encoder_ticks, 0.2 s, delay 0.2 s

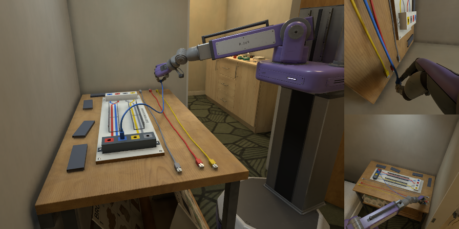R joints 46 76 44 -32 -26 -28, 462 -528 63, -26 -72 -65, 96 -26 -9, 0, tips 15 39 121, 16 62 122, 7 32 74, -8 29 65, -17 31 57. Torso joints 689. Base. Camera 961 746 349, -38 -86 -35, -91 41 0
2569,2918,44,1678,1748,1732,0,15,39,121,16,62,122,7,32,74,-8,29,65,-17,31,57,689,0,0,2048

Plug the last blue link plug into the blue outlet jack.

2540,3048,80,1757,1563,1581,0,17,56,114,19,43,116,7,32,71,-9,29,63,-17,31,57,689,0,0,2048
